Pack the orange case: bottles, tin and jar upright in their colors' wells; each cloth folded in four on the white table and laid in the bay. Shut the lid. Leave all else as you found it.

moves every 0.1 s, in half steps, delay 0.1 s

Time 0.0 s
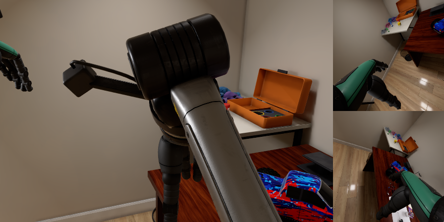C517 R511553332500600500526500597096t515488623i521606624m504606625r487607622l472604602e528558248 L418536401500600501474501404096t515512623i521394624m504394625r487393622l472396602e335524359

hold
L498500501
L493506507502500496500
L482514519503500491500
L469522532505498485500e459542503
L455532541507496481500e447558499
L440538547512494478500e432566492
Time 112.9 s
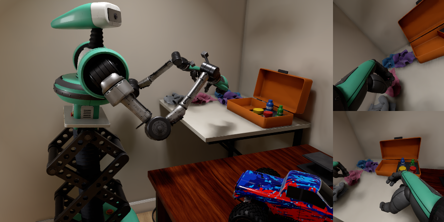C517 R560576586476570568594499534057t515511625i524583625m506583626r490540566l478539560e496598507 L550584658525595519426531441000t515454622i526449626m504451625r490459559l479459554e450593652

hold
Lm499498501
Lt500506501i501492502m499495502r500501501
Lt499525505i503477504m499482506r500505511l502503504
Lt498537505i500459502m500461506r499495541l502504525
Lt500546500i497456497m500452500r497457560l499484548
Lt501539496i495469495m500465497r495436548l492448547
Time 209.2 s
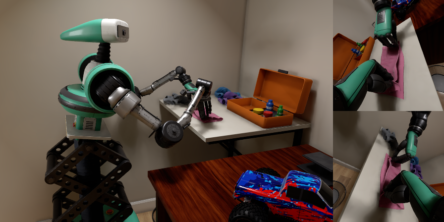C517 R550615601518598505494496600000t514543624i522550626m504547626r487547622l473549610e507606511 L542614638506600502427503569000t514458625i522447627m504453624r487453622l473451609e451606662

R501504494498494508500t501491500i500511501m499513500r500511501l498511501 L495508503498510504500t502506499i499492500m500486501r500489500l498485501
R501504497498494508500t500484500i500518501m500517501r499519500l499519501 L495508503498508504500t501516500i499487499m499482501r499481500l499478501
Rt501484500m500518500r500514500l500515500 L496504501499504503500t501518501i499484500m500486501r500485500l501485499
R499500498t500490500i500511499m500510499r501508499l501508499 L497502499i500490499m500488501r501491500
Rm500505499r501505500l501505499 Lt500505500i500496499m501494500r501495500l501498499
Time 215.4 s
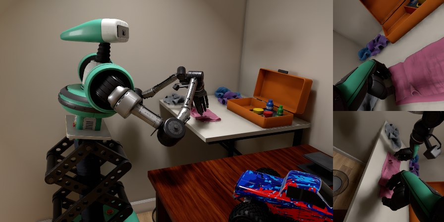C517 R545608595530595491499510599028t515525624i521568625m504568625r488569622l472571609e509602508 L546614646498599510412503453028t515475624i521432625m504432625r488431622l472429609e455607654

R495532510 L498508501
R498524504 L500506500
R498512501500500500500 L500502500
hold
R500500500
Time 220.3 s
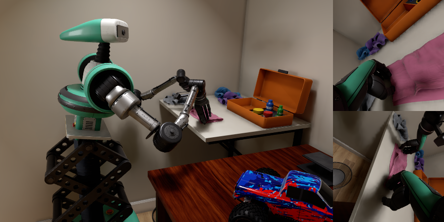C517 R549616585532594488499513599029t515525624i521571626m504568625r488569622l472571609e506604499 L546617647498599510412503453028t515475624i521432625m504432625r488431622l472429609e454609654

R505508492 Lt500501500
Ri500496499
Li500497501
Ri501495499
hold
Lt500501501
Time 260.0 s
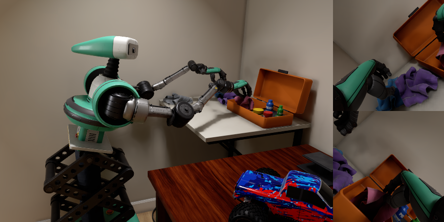C517 R613595639564572526558432545003t513532624i522549625m504551626r488547622l472549609e522600547 L589589686551584519417554483031t515476625i521431625m504431625r488430622l472429609e470602669

Re517530501 L499498498e514526510
Re513524501 L500500500500502500500e512522507
R500500500e510518501 L500500500e508516505
Re506510501 Le505510504
R497500499
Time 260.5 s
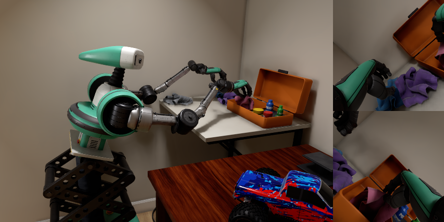C517 R614595639564572527558432545003t513532624i522549625m504551626r488547622l472549609e525605547 L589588686551584518417554484031t515476625i521431625m504431625r488431622l472429609e473606670

hold
hold
R500504500
hold
hold
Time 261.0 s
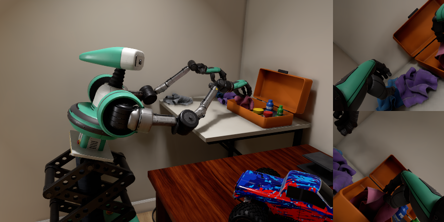C517 R613594639564572527558432545003t513532624i522549625m504551626r488547622l472549609e526606547 L589588686551584518417554484031t515476625i521431625m504431625r488431622l472429609e473607671

hold
R503504501
R506506501
R507508503
R507508503
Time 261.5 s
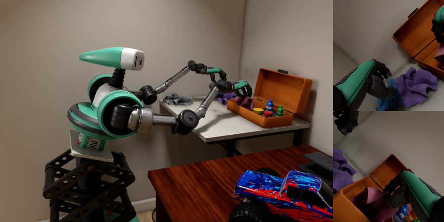C517 R614595639564572527558432545003t513532624i522549625m504551626r488547622l472549609e525606547 L589589686551584518417554484031t515476625i521431625m504431625r488431622l472429609e473607671

R507508503
R508508502
R508508502499500498500
R507506503
R507506503
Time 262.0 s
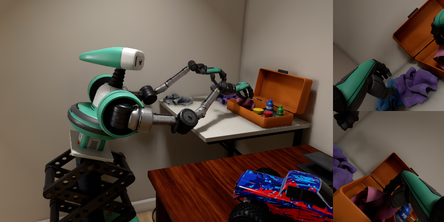C517 R617598640564572526558432545003t513532624i522549625m504551626r488547622l472549609e525605549 L589589686551584518417554484031t515476625i521431625m504431625r488430622l472429609e473607671

R507508503
R507508500
R506506501
R507506503
R507508503
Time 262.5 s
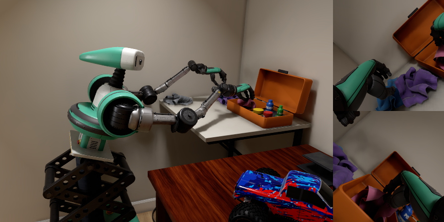C517 R619600640564572526558432545003t513532624i522549625m504551626r488547622l472549609e524604551 L589589686551584518417554484031t515476625i521431625m504431625r488430622l472429609e473607671

R507508503
R507508503501500497500
R507508503
R506508501
R506506501
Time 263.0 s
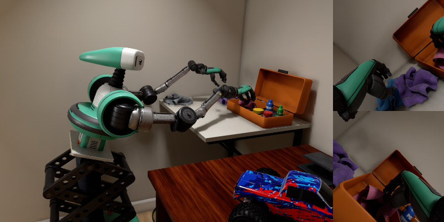C517 R620602641565571526557431545003t513532624i522549625m504551626r488547622l472549609e524604552 L589589686551584518417554484031t515476625i521431625m504431625r488430622l472429609e473607671

R508506502
R507506503
R507508503
R507508503502502499500
R507506503
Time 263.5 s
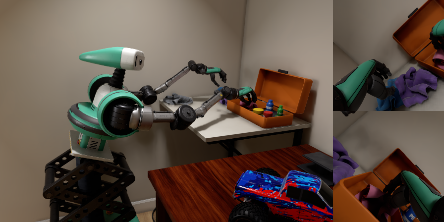C517 R623605642565571526557431545003t513532624i522549625m504551626r488547622l472549609e523602555 L589589686551584518417554484031t515476625i521431625m504431625r488431622l472429609e473607671

R506506501
R506506501
R507508503
R508508502i498493497e499486506
R506508501e499486506
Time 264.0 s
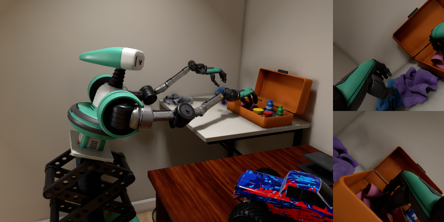C517 R625607643566571526557431544003t513532624i522549625m504551626r488547622l472549609e522600557 L589589686551584518417554484031t515476625i521431625m504431625r488430622l472429609e473607671

R507508500e495486510
R505506504
R507508503
R508506502
R506508501
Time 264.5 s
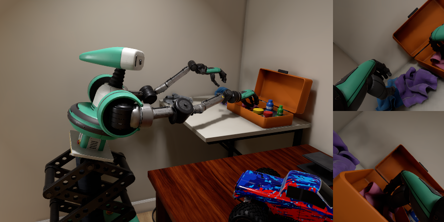C517 R627610644565571526557431544003t513532624i521549625m504551626r488547622l472549609e520595562 L589589686551584518417554484031t515476625i521431625m504431625r488431622l472429609e473607671

R503506501e479472530
R501504497501500497500e476470533
Re483482521
R501496497
hold
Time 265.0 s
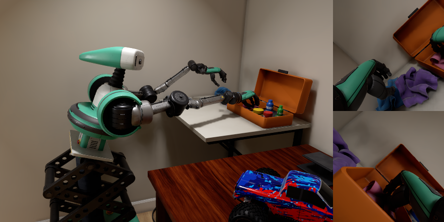C517 R627610644566570527556430545003t513532624i521549625m504551626r488547622l472549609e515590568 L589588686551584518417554484031t515476625i521431625m504431625r488430622l472429609e473607670

hold
hold
hold
R500494500501500502500
R500492500499500503500t503510498i500497499m500499499r499503500l499503500
R500492500499500503500t503502499i500508501m500508499r500508500l499508501
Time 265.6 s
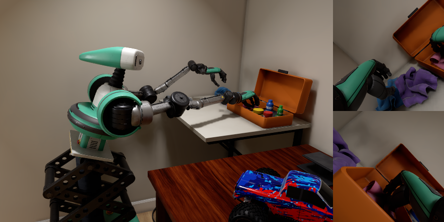C517 R627610644566570527556430544003t513532624i521549625m504551626r488547622l472549609e517591566 L589589686551584518417554484031t515476625i521431625m504431625r488430622l472429609e473607670

R498492501t502496500i500511500m500515500r500517500l500518500
Rt502493500i499517500m500515500r500514500l500516500
R499494498i500514499m500510499r500508499l501510499
Ri500508500m500503499r500506500l501506500
Rt500499500i500502500l501503500
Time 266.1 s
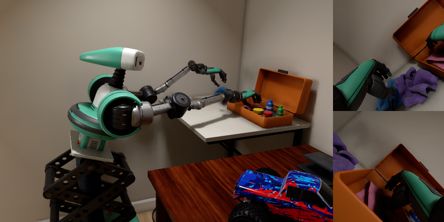C517 R627609644565571527557431544026t515527624i521567625m504568625r487564621l472567609e517591565 L589588686551584518417554484031t515476625i521431625m504431625r488430622l472429609e473607671

hold
hold
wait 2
R498498501
hold
R500494500499500503500
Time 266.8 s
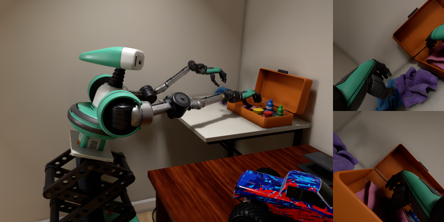C517 R627609644565571527557431544026t515526624i521567625m504567625r487568622l473570609e517591565 L589589686551584518417554484031t515476625i521431625m504431625r488430622l472429609e473607670

R499484498
R499474498499500503500
R496460498498500504500 L497496499
R493450493495498508500e507476488
R490434488494498513500e514468477
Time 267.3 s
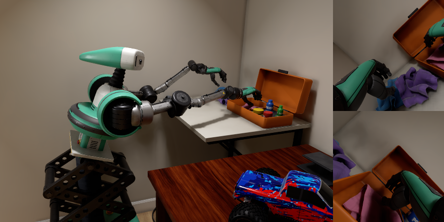C517 R627604643563573526559433545026t515526624i521567625m504567625r487568622l473570609e518588565 L589589686551584518417554484031t515476625i521431625m504431625r488430622l472429609e473607671

R481426482492496517500e519464466
R473436477489496519500e519468459
R471444474490496521500e516464466
R470456469489496524500e506462477
R469462470489494524500
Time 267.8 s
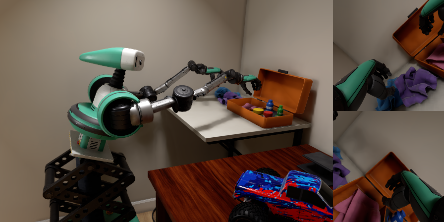C517 R620587638549585520567449553026t515526624i521567625m504567625r487568622l473570609e522578556 L589589686551584518417554484031t515476625i521431625m504431625r488430622l472429609e473607671

R470474472490496521500
R479486478494498516500
R488492486497498509500
R493496493497498507500
R495496496
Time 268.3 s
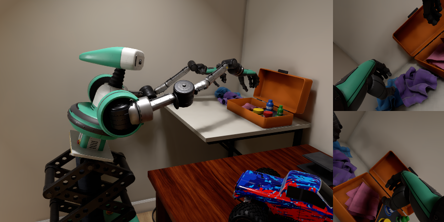C517 R614583632536592515572462559026t515526624i521567625m504567625r487568622l473570609e522573554 L589589686551584518417554484031t515476625i521431625m504431625r488431622l472429609e473607671

hold
hold
hold
hold
R496500498t500498500i500503500m500503500r500503500l500503500 L498500501501502502500
R495502496t500492500i500508500m500509500r500509500l500508500 L498502501502504503500
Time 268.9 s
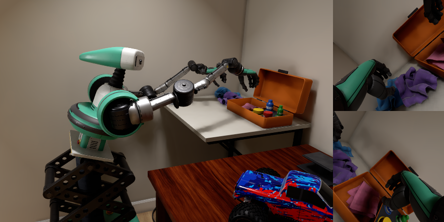C517 R614582631535593515572463559026t515526624i521567625m504567625r487568622l473570609e522573554 L589589686551584518417554484031t515476625i521431625m504431625r488430622l472429609e473607671

R495506492499502503500t500486500i500513500m500514500r500512500l500513500 L499504498505506504500
R491508489t500483500i500516500m500516500r500513500l500516500 L499506498507508507500
R488512489498502504500t500482500i500518500m500517500r500516500l500516498 L496508501508510509500
R487516487497502507500t500482500i500518500m500517500r500518500l500514496 L496508501508514512500
R484516487497502507500t500483499i500518499m500518500r500519500l500511495 L497510499509514513500
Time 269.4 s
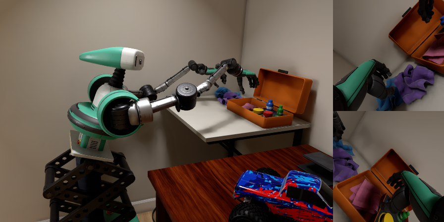C517 R612585629533593514573465558063t515508625i521586626m504586625r487584622l472589609e526576548 L588591686547586520414550492031t515476625i521431625m504431625r488430622l472429609e473606671

R485518488499502506500t500487499i500511499r500512499l500509496 L497510499510514512500
R488518489499502506500m500507500r500508499l499507497 L497512499510516512500
R489518490498502508500i500501500 L497510499510516512500
R488518493497500507500i500501500 L497512499509514513500
R490520492497500507500 L496512501509514513500
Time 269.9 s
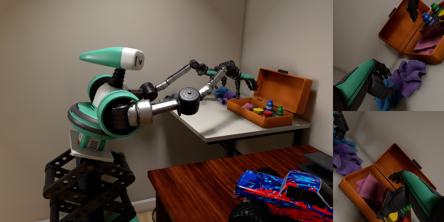C517 R608590626528595512576471557096t515489623i521604625m504604625r487604621l472602603e528580543 L588594686540589522408539508031t515476625i521431625m504431625r488430622l472429609e474602671

R492520495499502506500 L496510501510514512500
R493518497499502506500 L497510499510514512500
R494520499497500507500 L497512499509514513500
R494520499497500509500 L497512499509516513500
R494522499497500509500 L497510499510516512500
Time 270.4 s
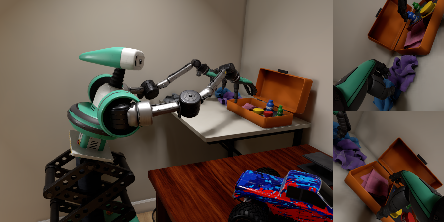C517 R606595625523597509578476557096t515489623i521604625m504604625r487605621l472603603e529582542 L587598687531591526406525523031t515476625i521431625m504431625r488430622l472429609e476597669

R496522501497500509500 L496512501510514512500
R496524501495500508500 L496512498510514512500
R497524502495500508500 L496512498510514512500
R497520502497500507500 L497508499507512510500
R498514501499500506500 L497506499505510508500
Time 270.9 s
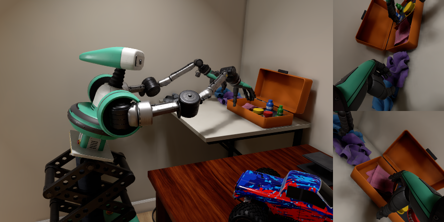C517 R605603625514599505580486558096t515489623i521604625m504604625r487605621l472603603e528583545 L585601687523592531408510539031t515476625i521431625m504431625r488430622l472429609e479591666

R498510501 L499504498504506507500
R498506501498500501500 L499504498502504503500
R498502501498500501500
hold
R500498500 L498498501
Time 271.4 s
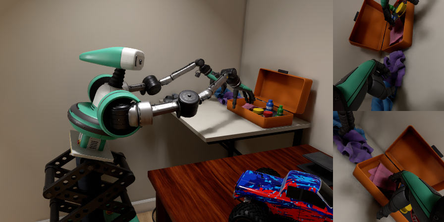C517 R605605626511599504580488558096t515489623i521604625m504604625r487605621l472603603e527583547 L585603687521592532410506543031t515476625i521431625m504431625r488430622l472429609e480590665

hold
hold
hold
R499504498
R499508498
R499510498
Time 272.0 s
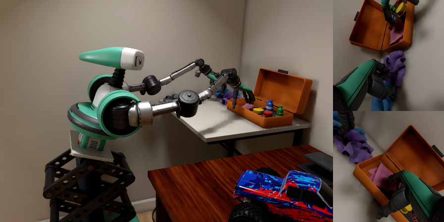C517 R605605625511599504580488558096t515489623i521604625m504604625r487605621l472603603e527583546 L585603687521592532410506543031t515476625i521431625m504431625r488430622l472429609e480590665

R498510501
R498510501
R497510499
R499510498
R499512498
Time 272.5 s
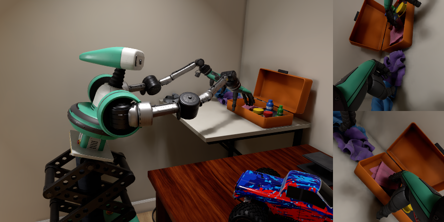C517 R604609625511599504580488558096t515489623i521604625m504604625r487605621l472603603e528586545 L585603687521592532410506543031t515476625i521431625m504431625r488431622l472429609e480590665

R500510500e503500493
R500510500
R499510498
R497510499
R498510501
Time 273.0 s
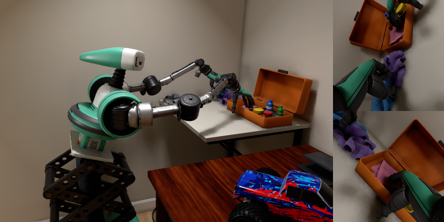C517 R604612625511599504580488558096t515489623i521604625m504604625r487605621l472603603e529587543 L585603687521592532410506543031t515476625i521431625m504431625r488430622l472429609e480590665

R499510503
R499512503
R498512501
R497506502
R495502508
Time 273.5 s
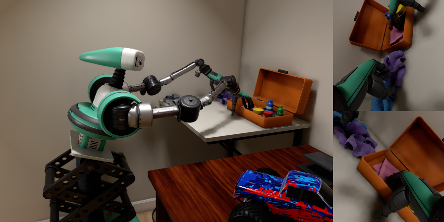C517 R604615626511599504580488558096t515489623i521604625m504604625r487605621l472603603e529588544 L585603687521592532410506543031t515476625i521431625m504431625r488430622l472429609e480590665

R493498512
R493498512
R494498509
R494500509
R494500509
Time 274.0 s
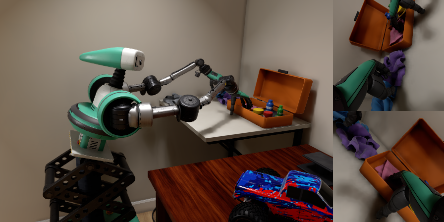C517 R603615629511599504580488558096t515489623i521604625m504604625r487605621l472603603e528588546 L585603687521592532410506543031t515476625i521431625m504431625r488430622l472429609e480590665

R495498510
R493498512
R493498512
R494500509
R494498509
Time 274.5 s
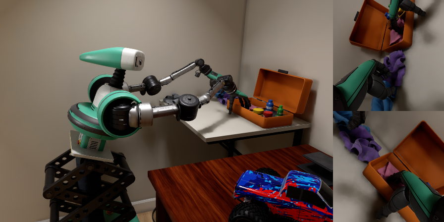C517 R601615632511599504580488558096t515489623i521604625m504604625r487605621l472603603e527588548 L585603687521592532410506543031t515476625i521431625m504431625r488430622l472429609e480590665

R495496508
R497492507
R496488505
R495488503
R497488502
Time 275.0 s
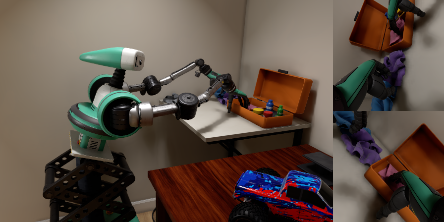C517 R600613633511599504580488558096t515489623i521604625m504604625r487605621l472603603e527587549 L585603687521592532410506543031t515476625i521431625m504431625r488430622l472429609e480590665

R498488501
R499486498
R499486498
R497488499
R497488499
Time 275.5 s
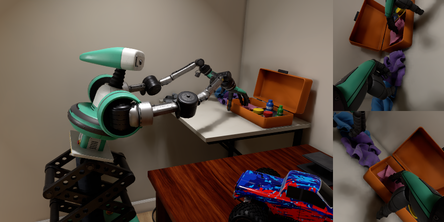C517 R600610633511599504580488558096t515489623i521604625m504604625r487605621l472603603e526586550 L585603687521592532410506543031t515476625i521431625m504431625r488431622l472429609e480590665

R499488498
R500488500
R498488501
R497486499
R499486498
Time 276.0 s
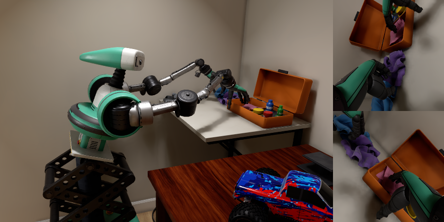C517 R600607633511599504580488558096t515489623i521604625m504604625r487605621l472603603e526584551 L585603687521592532410506543031t515476625i521431625m504431625r488430622l472429609e480590665

R501486497
R499488498
R499488496
R499488496
R499488496
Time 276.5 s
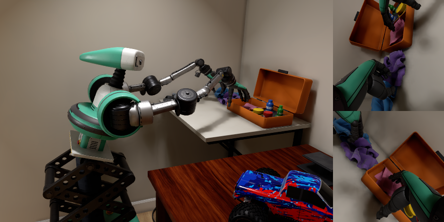C517 R600604632511599504580488558096t515489623i521604625m504604625r487605621l472603603e526582551 L585603687521592532410506543031t515476625i521431625m504431625r488430622l472429609e480590665

R499490498
R501490497
hold
hold
hold
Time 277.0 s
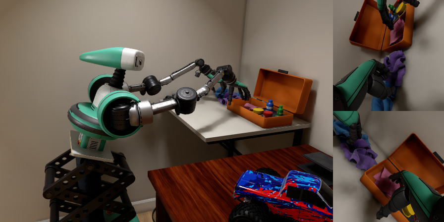C517 R600602632511599504580488558096t515489623i521604625m504604625r487605621l472603603e525581551 L585603687521592532410506543031t515476625i521431625m504431625r488430622l472429609e480590665

R502500496
R505502492499500503500
R510506489
R512508485499500503500
R514514481501500504500
R516516480500500507500
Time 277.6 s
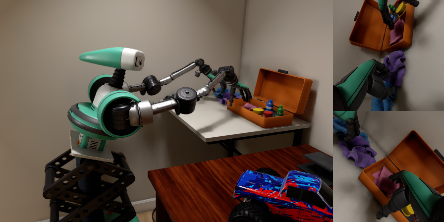C517 R602603630510599504581490558096t515489623i521604625m504604625r487605621l472603603e525581551 L585603687521592532410506543031t515476625i521431625m504431625r488430622l472429609e480590665

R514520481500500507500
R509522485499500506500
R506526487
R503526491
R501530494
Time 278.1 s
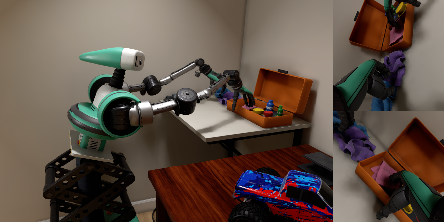C517 R605609626504600503581494558096t515489623i521604625m504604625r487605621l472603603e526583551 L585603687521592532410506543031t515476625i521431625m504431625r488430622l472429609e480590665

R498528501
R494520509
R489508519
R484502527
R485500529
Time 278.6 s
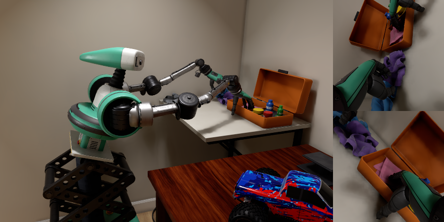C517 R604615628504600504581494558096t515489623i521604625m504604625r487605621l472603603e526587551 L585603687521592532410506543031t515476625i521431625m504431625r488431622l472429609e480590665

R486498526
R490498518
R493498512
R494498506
hold
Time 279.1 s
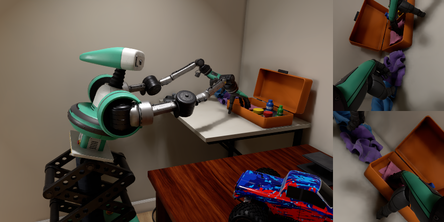C517 R601615633504600503581494558096t515489623i521604625m504604625r487605621l472603603e524586554 L585603687521592532410506543031t515476625i521431625m504431625r488430622l472429609e480590665

hold
R500500500
hold
hold
R498498508501498502500
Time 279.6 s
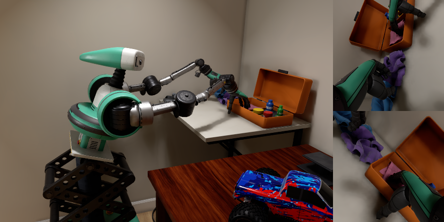C517 R601615633504600503581494558096t515489623i521604625m504604625r487605621l472603603e524586555 L585603687521592532410506543031t515476625i521431625m504431625r488430622l472429609e480590665

R495498515e485480524
R493498519e484478530
R495496518e481484529
Re487492520
R501498504
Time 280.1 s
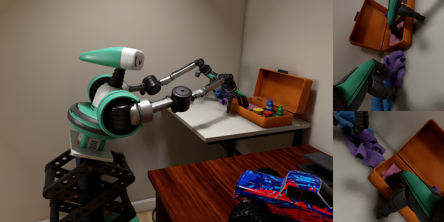C517 R599615637503600504581495559096t515489623i521604625m504604625r487605621l472603603e520582561 L585603687521592532410506543031t515476625i521431625m504431625r488430622l472429609e480590665

hold
hold
hold
R497492499
R497482499499502498500
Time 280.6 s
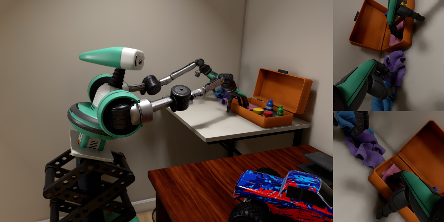C517 R600615637503600504581495559096t515489623i521604625m504604625r487605621l472603603e519581562 L585603687521592532410506543031t515476625i521431625m504431625r488430622l472429609e480590665

R498470497501502494500
R497464495502500492500
R497458485504500488500e534494439
R496448479505500485500
R495448470505498485500
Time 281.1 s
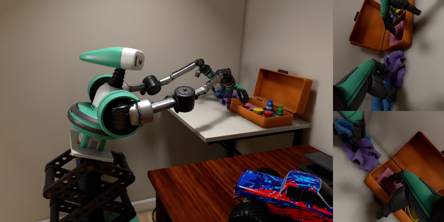C517 R599606635511599505580488558096t515489623i521604625m504604625r487605621l472603603e524580554 L585603687521592532410506543031t515476625i521431625m504431625r488430622l472429609e480590665

R499448469505496485500
R502460470502496489500
R502470475502496492500
R502480482
R503486486502498496500
